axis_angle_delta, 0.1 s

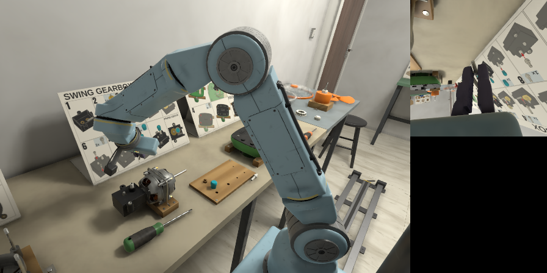R 560 131 110, 29 -47 -83, 84 54 0, 8. Base. Camera 16 458 509, 57 -67 -47, -73 -68 7

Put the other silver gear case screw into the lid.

position: -1.3 2.3 0.5; rotation: -0.60 -0.27 -0.75 18.1; gripper: 0.0
base: 0.0 0.0 0.0
